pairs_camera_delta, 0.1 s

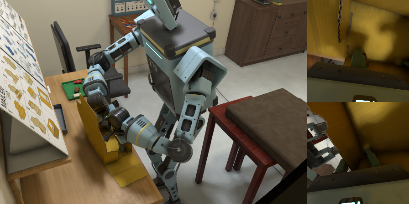R -213 119 1532, 29 58 76, -86 51 -6, 51. L -156 227 1407, -3 76 65, -51 -57 65, 0. Base. Camera 1883, 5 -79 -61

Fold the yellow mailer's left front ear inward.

R: position x=+1 y=+8 z=+11 rotation rx=+2.2 ry=+2.6 rz=-3.8 | L: position x=+4 y=-6 z=+7 rotation rx=+0.2 ry=+0.0 rz=-0.2
